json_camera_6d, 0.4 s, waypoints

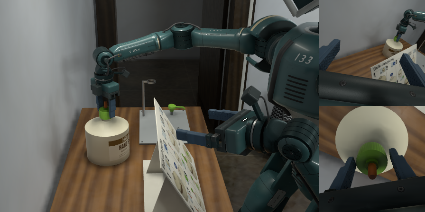R -196 18 1404, -1 90 44, 70 32 -64, 62. L 83 38 796, -77 -10 63, 63 -32 71, 110. Base. Camera 821, 1 -90 -44
{"right": {"position": [-0.196, 0.018, 1.404], "rotation": [0.719, -0.299, 0.628, 0.695, 0.322, -0.643], "gripper": 0.062}, "left": {"position": [0.083, 0.038, 0.796], "rotation": [-0.129, -0.941, -0.314, 0.626, -0.322, 0.710], "gripper": 0.110}, "base": [0.000, 0.000, 0.000]}

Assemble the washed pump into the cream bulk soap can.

{"right": {"position": [-0.196, 0.020, 1.404], "rotation": [0.541, -0.365, 0.758, 0.841, 0.245, -0.482], "gripper": 0.062}, "left": {"position": [0.083, 0.038, 0.796], "rotation": [-0.128, -0.941, -0.314, 0.626, -0.322, 0.710], "gripper": 0.110}, "base": [0.000, 0.000, 0.001]}
